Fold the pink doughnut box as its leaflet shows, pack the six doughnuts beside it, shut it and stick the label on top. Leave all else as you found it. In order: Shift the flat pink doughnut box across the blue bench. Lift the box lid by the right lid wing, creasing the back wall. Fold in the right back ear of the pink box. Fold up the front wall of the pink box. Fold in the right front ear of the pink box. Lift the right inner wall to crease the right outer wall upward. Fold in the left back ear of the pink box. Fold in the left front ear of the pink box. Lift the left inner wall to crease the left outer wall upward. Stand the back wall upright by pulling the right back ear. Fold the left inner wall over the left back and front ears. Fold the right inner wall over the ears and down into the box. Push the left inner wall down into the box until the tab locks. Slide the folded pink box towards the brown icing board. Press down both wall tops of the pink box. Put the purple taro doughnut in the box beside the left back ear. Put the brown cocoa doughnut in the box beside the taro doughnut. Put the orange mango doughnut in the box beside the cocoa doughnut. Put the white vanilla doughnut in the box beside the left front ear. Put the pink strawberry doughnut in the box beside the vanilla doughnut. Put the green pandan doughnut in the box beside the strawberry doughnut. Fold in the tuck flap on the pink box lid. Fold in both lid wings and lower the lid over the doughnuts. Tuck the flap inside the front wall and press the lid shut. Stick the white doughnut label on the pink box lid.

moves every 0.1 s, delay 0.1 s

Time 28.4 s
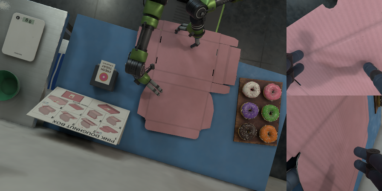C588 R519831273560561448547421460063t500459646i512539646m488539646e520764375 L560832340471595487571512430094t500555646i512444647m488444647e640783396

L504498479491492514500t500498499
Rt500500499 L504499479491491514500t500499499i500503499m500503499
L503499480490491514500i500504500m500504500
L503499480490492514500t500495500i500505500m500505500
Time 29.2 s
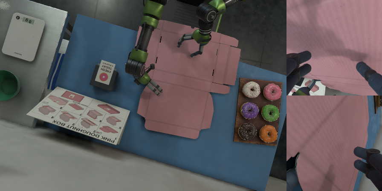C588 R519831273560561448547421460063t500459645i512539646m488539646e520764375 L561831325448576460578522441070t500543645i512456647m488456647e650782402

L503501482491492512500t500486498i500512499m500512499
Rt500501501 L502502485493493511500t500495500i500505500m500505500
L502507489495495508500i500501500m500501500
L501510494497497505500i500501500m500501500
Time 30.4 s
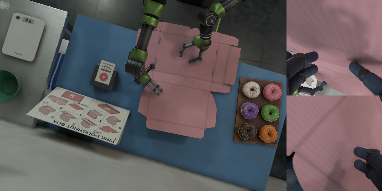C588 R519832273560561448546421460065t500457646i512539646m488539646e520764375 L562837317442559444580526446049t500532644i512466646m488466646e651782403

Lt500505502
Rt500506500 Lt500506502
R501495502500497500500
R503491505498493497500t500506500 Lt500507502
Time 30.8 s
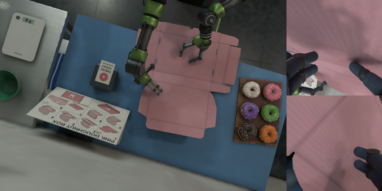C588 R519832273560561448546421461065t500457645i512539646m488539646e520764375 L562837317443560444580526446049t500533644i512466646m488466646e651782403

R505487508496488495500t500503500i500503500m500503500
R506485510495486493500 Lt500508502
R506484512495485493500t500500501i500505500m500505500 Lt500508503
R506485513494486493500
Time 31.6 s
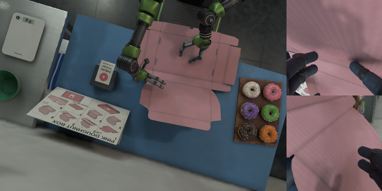C588 R522823279579546460543411484077t500451646i512546646m488546646e517765377 L562837317443560443580525446050t500534646i512466646m488466646e651782403

R504488517491490494500t500498500i500505500m500505500 Lt500510501
R504489517491491494500
R504490517491492495500t500497500i500505500m500505500 Lt500511501
R504492518492493496500i500504500 L501512501
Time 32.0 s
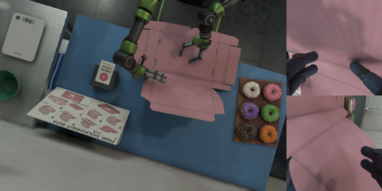C588 R523818285587534465537407501088t500445645i512551647m488551647e516767381 L562837317443560443580525446051t500534645i512466646m488466646e651782403

R504493518492495497500t500497501i500505500m500505500
R504494518492496497500t500498501i500504500m500504500 Lt500511502
R504495518492496497500t500496501i500506500m500506500
R504496518492496497500i500504500 Lt500512502
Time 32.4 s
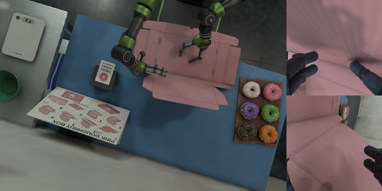C588 R523815289590529468534407513099t500440645i512555647m488555647e516770386 L562837317443560444580526446051t500534645i512466646m488466646e651782403

R504496518492496497500t500496501i500505500m500506500
R504496518492496498500m500504500
R504497519492496498500t500496500i500506500m500505500
R505498519492497499500i500504500 Lt500512501
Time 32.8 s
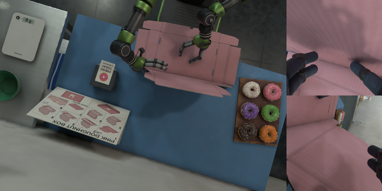C588 R524813295593522470531408526113t500432645i512561647m488562647e517773391 L562837317443560444580526446051t500535646i512466646m488466646e651782403

R505500519491497500500t500497500i500505500m500505500
R506501519490497501500 Lt500513501
R506502520490497501500t500498501i500505500m500505500
R506502520490498501500
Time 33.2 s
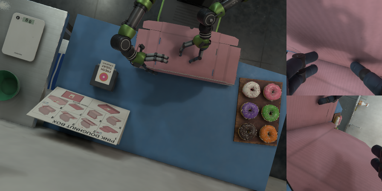C588 R525812301594520471530413538124t500426644i512567647m488568647e520775397 L562837317443560444580526446052t500535645i512466646m488466646e651782403

R506502520490498501500t500498501i500505500m500505500
R506502519490498501500t500500501
R507503519490498501500t500502502
R507505519489499502500t500505503
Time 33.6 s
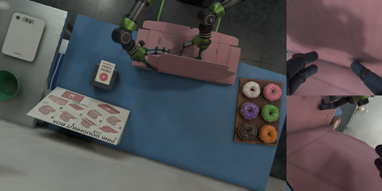C588 R526812307594518472531419550126t500420643i512573647m488573647e523778404 L561837317443560444580526446052t500535645i512466646m488466646e651782403

R508507520487499502500t500507504
R508509520486500503500t500508504
R508510520486501503500t500508503
R507512520486501503500t500507502
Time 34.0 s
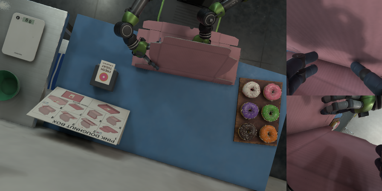C588 R527814313594516470533429563126t500424646i512573647m488574647e526780412 L561837317443560444580526446052t500535645i512466646m488466646e651782403

R507513519487502503500t500505501i500501500
R506514518487502503500 Lt500513501
R505511511493501502500i500497501m500498501
R501504500502499499500t500505502i500494502m500495502
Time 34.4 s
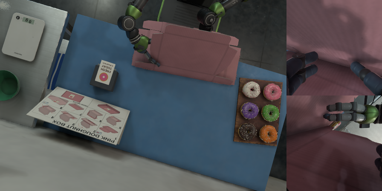C588 R528817318593515466536441572126t500427646i512574646m488574647e531782419 L562837317443559444580526446052t500535645i512466646m488466646e651782403

R497497489511498496500t500504502
R495493482516498494500t500504501i500496501m500496501
R495493479519498494500t500503501 L501512502507498500500
R495494477519500495500t500503501i500498501m500498501 L499511505512495499500
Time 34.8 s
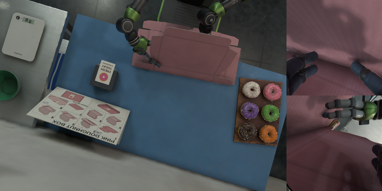C588 R528815316594515469533435568120t500431648i512568648m488569648e529781416 L561837317442559444580526446052t500536645i512466646m488466646e651782403

R495495476520502495500t500503501i500497501m500497501 L497510508518493498500
R496496476519503496500t500504501 L498510508522494497500
R497496476519504497500t500504501i500497501m500496501 L500511507524496496500t500508501
R497496477518504498500t500504501i500497501 L502512505525498496500t500506501
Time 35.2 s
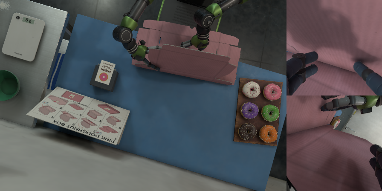C588 R526814307594517471530420551113t500435649i512565649m488566649e524779407 L560836318448569449584531455057t500540646i512466646m488466646e647782400

R497497477518504499500t500504500i500496500m500497500 L502512503526499496500
R497500477517503499500t500504500m500497500 L502512503526500497500t500505501
R497502477516503500500t500505500i500496500m500496500 L501513502526500497500t500505502
R498503478514503501500t500506500i500496500m500495500 L501513502526500498500
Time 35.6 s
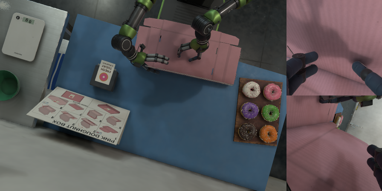C588 R525813299593521471531410532104t500440649i512561650m488562650e520776398 L560835317453582467586535464054t500537645i512466646m488466646e640783395

R499504479513504503500t500507500i500495500m500495500 L500513502526500498500t500506502
R499505480511504505500t500506500i500495500m500495500 L500513502526500498500
R500506482509505507500t500500499i500499499m500500499 L499513503525500498500
R501506483507505508500t500494498i500504498m500504498 L499513503525500498500
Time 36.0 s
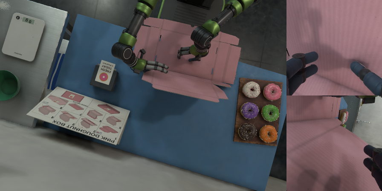C588 R524815292591529471535408517092t500446649i512556650m488556650e518772389 L560835316457590488588539474051t500535646i512466646m488466646e632781387

R498508485505504509500t500495498i500504498m500504498 L499513504521500499500
R494511488503503510500t500498499i500502499m500502499
R488514491501503511500i500500499m500499499 Lt500509502
R484516494500502512500t500502500i500498500 Lt500510502
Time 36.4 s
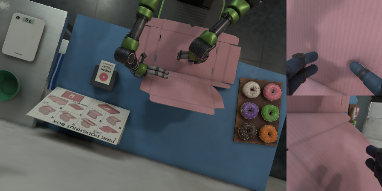C588 R523818288587538469543411510101t500441647i512559648m488559648e518770385 L560835315460592504590540481050t500534645i512466646m488466646e625779379

R481517496499502513500t500503500i500497500m500498500
R480517498499502513500t500498498i500500499m500500499 Lt500511501
R479516501499502512500t500506498i500492499m500492499
R477515504500502511500t500508499i500491499m500491499
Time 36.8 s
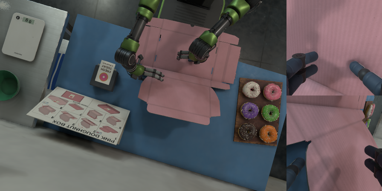C588 R517824286580550466556418510097t500443647i512556648m488557647e518769384 L560835315460592505590540482050t500534645i512466646m488466646e625779378

R476514507500502511500t500511500i500489500m500489500 Lt500512502
R475513509500502511500t500512500i500489500m500488500
R480511508500502509500t500508500i500495500m500494500 Lt500513502
R487506505t500502500m500498500
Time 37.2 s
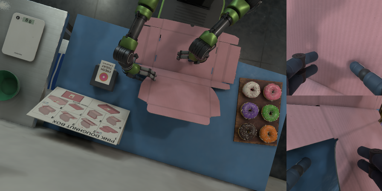C588 R508830287571561464567427509070t500456646i512543647m488543647e517770386 L560836315460592505590540482051t500534645i512466646m488466646e625779378

Rt500504500i500496500m500497500
Rt500514498i500488499m500488499 Lt500514502
Rt500504500i500498500m500497500
Rt500497500i500501500m500501500
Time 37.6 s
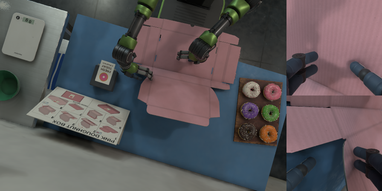C588 R506831288569563463570429508054t500465645i512536646m488536646e517770387 L560835315460592505590540482051t500534645i512466646m488466646e625779378

Lt500514503
Lt500515503
R500500500t500499500
R500501499
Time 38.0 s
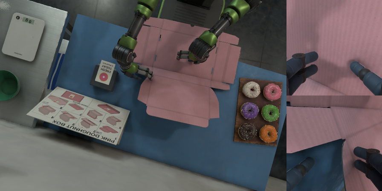C588 R506831288569563463570429508063t500459645i512539647m488539647e517770387 L560835315460592505590540482051t500534646i512466646m488466646e625779378

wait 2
Lt500515501
hold
Lt500516501
R501499502
R501499510
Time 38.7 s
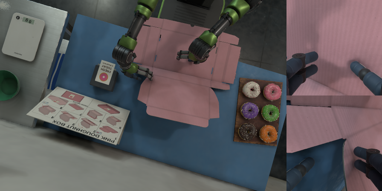C588 R506831288569563463570429508063t500459645i512539647m488540647e517770386 L559835315460592505590540482052t500535646i512466646m488466646e625779378

R502499519501501500500
R503499526501502500500
R504498528
R504494528502500499500 Lt500516501
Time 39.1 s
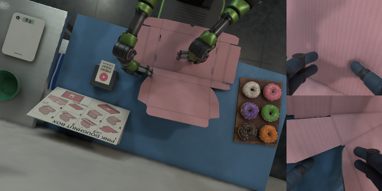C588 R506831292568563463570429507063t500459645i512539647m488540647e519773391 L559835315460592505590540482052t500535646i512466646m488466646e625779378

R505488526503499498500
R506482524504497496500
R508479522505496495500
R512478519506496493500
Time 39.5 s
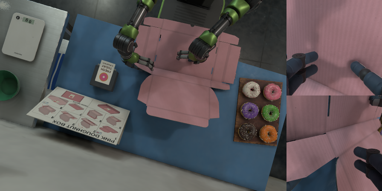C588 R507828302569563465569428505063t500459645i512539647m488540647e521776398 L559835315460592505590540482052t500535646i512466646m488466646e625779378

R517478515507497491500
R523481510507498488500
R527485504507498486500
R529492497506498487500 Lt500516501
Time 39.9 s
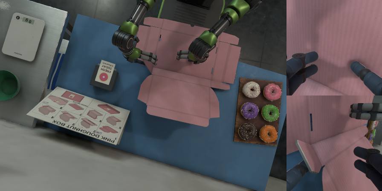C588 R511821307575560471563422503064t500459645i512539647m488540647e522777399 L559835315460592505590540482052t500535646i512466646m488466646e625779378

R529498491506498490500
R527505486505499494500
R524509484
R517508487t500501501
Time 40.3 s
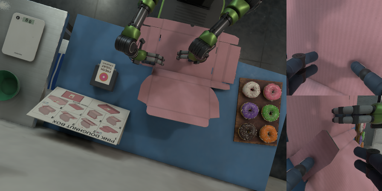C588 R522819306583550478551414497063t500459645i512539647m488540647e522775396 L559835315460592505590540482052t500536645i512466646m488466646e625779378

R508504494
R494497502
R483492509
R476489516
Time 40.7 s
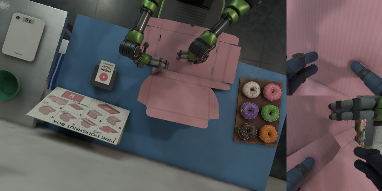C588 R526821303584550478550414496063t500460646i512539647m488540647e522774393 L559835315460592505590540482052t500535645i512466646m488466646e625779378

R475490521501501501500
R476493526501501502500t500500499
R477496530501502503500t500499499
R478497533501502503500
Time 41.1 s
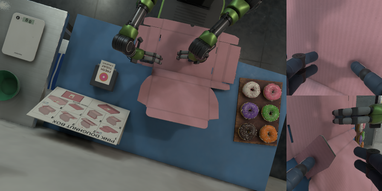C588 R517817309583551478551414495062t500460646i512539647m488540647e520775397 L559835315460592505590540482052t500535645i512466646m488466646e625779378

R479498532501502503500
R485499523
R493499512500501501500
hold
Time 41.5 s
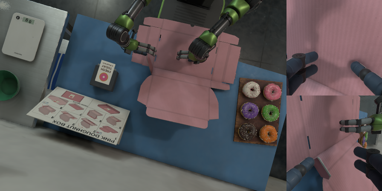C588 R510817319581554476554416493063t500459645i512539647m488540647e521778403 L559835315460592505590540482052t500535645i512466646m488466646e625779378

hold
hold
R507499522502507500500
R514498543504514500500
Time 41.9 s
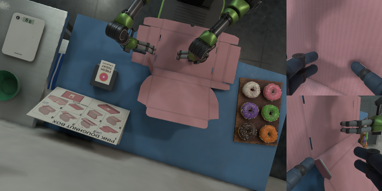C588 R509817320581554476554416493063t500459645i512539647m488540647e521778404 L559835315460592505590540482052t500535645i512466646m488466646e625779378

R525500559505520500500
R534502560505521501500 L502512507503500502500
R541506557505522502500 Lt500516502
R544509554505522503500
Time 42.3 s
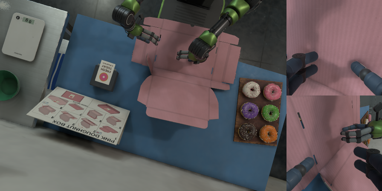C588 R514817333575556465552417481063t500459645i512539647m488540647e533782422 L559835315460592505590540482052t500536645i512466646m488466646e625779378

R546512553505522504500
R547513551505521504500
R546515546505519504500
R544518539504517503500 L502513507
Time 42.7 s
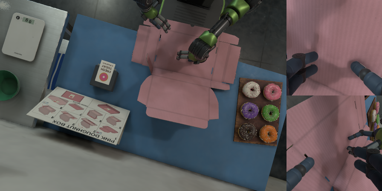C588 R530821354560562449548421461063t500459645i512539647m488540647e549780449 L559835315460592506590540482052t500535646i512466646m488466646e625779378

R542523531504514503500
R539527524503512502500
R533529516503509502500
R526530509502507501500
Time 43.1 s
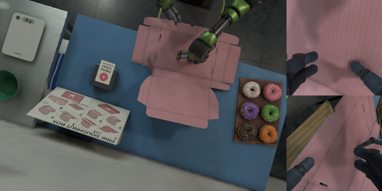C588 R543827365548566443543425450063t500459645i512539647m488540647e550772471 L559835315460591506590540482052t500535646i512466646m488466646e625778378

R517527499
R510523490 Lt500517501
R505515481
R503507476
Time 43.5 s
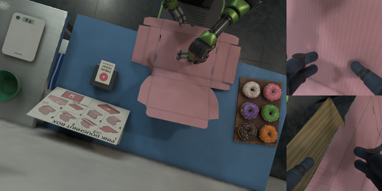C588 R551837367543568441540427445063t500459645i512539647m488540647e541771474 L559835315460592506590540482052t500535646i512466646m488466646e625778378

R502495481
R501484489
R500476495
R499472494t500503500
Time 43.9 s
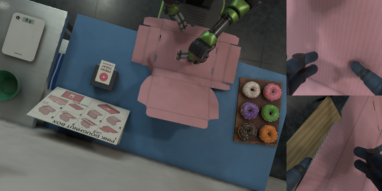C588 R552837361543568441540427445066t500457645i512539647m488540647e539774469 L559835315460592506590540482052t500535646i512466646m488466646e625778378

R498472491t500505500
R497472486t500507500
R496475482t500508500
R495479479t500509500
